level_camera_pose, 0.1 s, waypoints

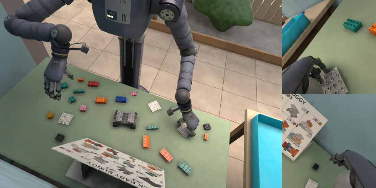R -286 613 464, 0 100 0, -29 0 -96, 96, tips 15 -12 123, 21 106 124, 4 106 125, -13 107 122, -28 104 102. L 313 873 400, 0 100 0, -64 0 77, 43, tips 15 -6 120, 15 -85 119, 6 -44 75, -10 -40 66, -21 -39 59. Base. Camera 883, 6 81 59, 100 -8 0
R428653366500600500471500404096t500500500i500500500m500500500r500500500l500500500 L578718350500600500436500577043t500500500i500500500m500500500r500500500l500500500 B500500500

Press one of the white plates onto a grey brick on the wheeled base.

L578719350500600500436500577034t500493490i500504492m500500499l499500499
